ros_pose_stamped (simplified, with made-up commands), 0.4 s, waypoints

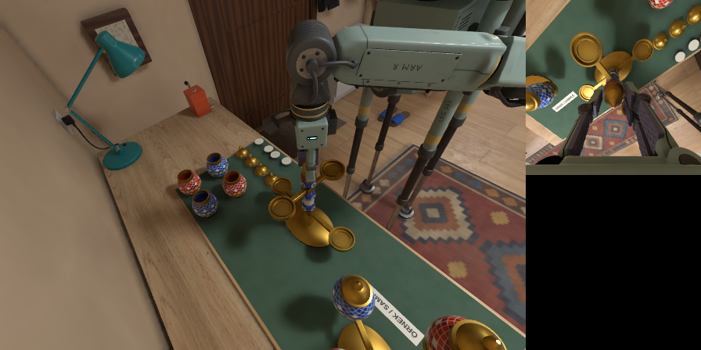R 659 65 264, 0 0 -100, -65 -76 0, 35. Base. Camera 926 312 664, -34 -57 -75, -76 63 -14
pose: {position: {x: 0.6590, y: 0.0650, z: 0.2643}, orientation: {x: 0.938, y: -0.347, z: -0.001, w: 0.002}}
gripper: {position: 0.0353}
base: {forward: 0.0000, left: 0.0000, turn_left: 0.000}

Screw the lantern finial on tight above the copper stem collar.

pose: {position: {x: 0.6591, y: 0.0649, z: 0.2641}, orientation: {x: 0.997, y: 0.080, z: 0.000, w: 0.002}}
base: {forward: 0.0001, left: 0.0000, turn_left: 0.000}
